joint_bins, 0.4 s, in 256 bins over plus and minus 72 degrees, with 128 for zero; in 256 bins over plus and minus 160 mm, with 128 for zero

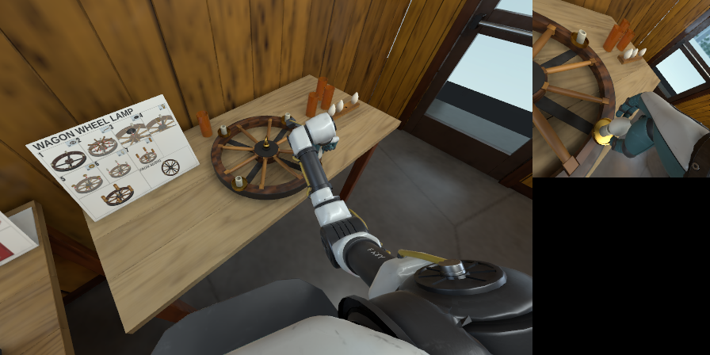R joints 28 14 79 -14 -82 43, 548 -411 913, -4 -1 -100, 66 -75 -2, 37, tips 14 20 124, 24 73 126, 6 73 125, -10 40 61, -22 40 55. Torso joints 407. Base. Camera 68 -29 1503, 58 -21 -78, -34 -94 0

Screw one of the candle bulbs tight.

125 150 133 198 139 48 98 128 128 128 128 128 128 128 128 128 128 128 129 128 128 130 128 128 128 128
